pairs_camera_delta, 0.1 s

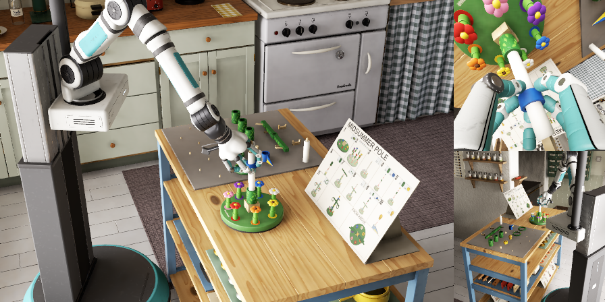R 78 45 2068, 57 58 58, 75 -65 -8, 29, tips 0 -21 145, 23 -7 146, 15 19 146, -13 18 146, -20 -7 145. Base. Camera 2073, -1 -86 -50

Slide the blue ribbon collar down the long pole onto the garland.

position x=+1 y=+29 z=+18 rotation rx=+0.3 ry=+0.1 rz=-0.4 grip=-15 thumb thumb_x=+0 thumb_y=+4 thumb_z=-1 index index_x=-8 index_y=+2 index_z=-3 middle middle_x=-7 middle_y=-9 middle_z=-5 ring ring_x=+6 ring_y=-7 ring_z=-4 little little_x=+6 little_y=+1 little_z=-3 | base forward=+0 left=+0 turn_left=+0.0
